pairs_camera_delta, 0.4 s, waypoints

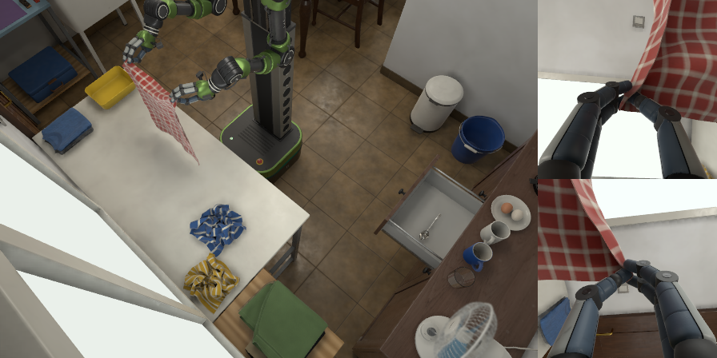R -553 -470 1442, -47 80 -36, -3 -42 -91, 0, tips 0 -2 145, 12 3 147, -12 4 147. L -351 -301 1357, -96 28 -9, 3 42 91, 0, tips 0 4 145, 12 -2 147, -12 -3 147. Base. Camera 1827, -3 -42 -91

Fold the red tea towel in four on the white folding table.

R: position x=-2 y=+2 z=+0 thumb thumb_x=+0 thumb_y=+26 thumb_z=-17 index index_x=+0 index_y=-22 index_z=-12 middle middle_x=+0 middle_y=-21 middle_z=-12 | L: position x=-2 y=+2 z=+0 thumb thumb_x=+0 thumb_y=-26 thumb_z=-16 index index_x=+0 index_y=+21 index_z=-12 middle middle_x=+0 middle_y=+22 middle_z=-12 | base forward=-20 left=+0 turn_left=+0.0
